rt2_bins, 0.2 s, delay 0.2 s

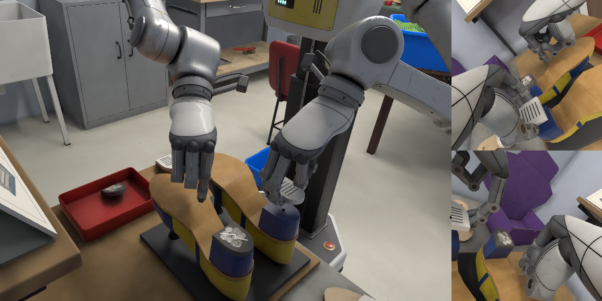R 687 250 995, 19 22 -96, 64 71 29, 0, tips 22 48 87, 19 52 135, 7 47 80, -11 43 71. L 582 339 1007, 0 -1 -100, -100 2 0, 38, tips 14 -25 134, 26 -79 135, 6 -78 135, -11 -47 60. Base. Camera 964 565 1345, -61 -58 -54, -71 70 5

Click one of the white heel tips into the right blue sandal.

0 128 128 128 128 128 128 255 128 128 128 128 128 128 128 128 128 128 128 128 128 128 120 128 128 128 199 128 128 128 128 128 128 128 128 128 128 128 128 128 128 128
